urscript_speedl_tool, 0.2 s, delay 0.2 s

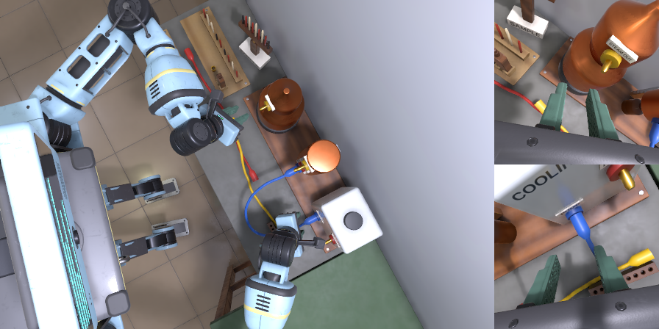R 146 1066 -108, 36 91 20, 22 13 -97, 44. L -23 963 195, 51 76 41, 76 -17 -63, 26. Camera 2004, 0 100 6, 100 0 0

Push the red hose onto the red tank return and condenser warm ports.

speedl(in_tool([0.000, -0.007, -0.006, -0.02, -0.06, 0.09]), a=5) # right
rq_move(154) # right
speedl(in_tool([0.071, -0.211, 0.047, 0.45, 0.03, -0.50]), a=5) # left
rq_move(195) # left
